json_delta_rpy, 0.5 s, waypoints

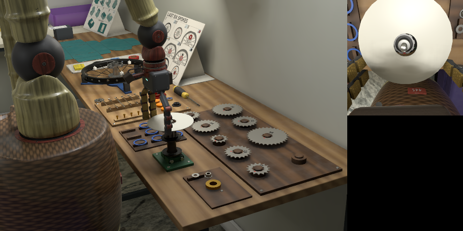R 342 47 927, -1 0 -100, 9 -100 0, 129. Camera -1 -1190 1487, 28 88 -38, 94 -32 -6

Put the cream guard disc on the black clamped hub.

{"arm": {"position": {"x": -1.2, "y": 2.5, "z": -8.0}, "rotation": {"roll": -0.3, "pitch": -0.2, "yaw": -0.4}, "grip": 0.92}}
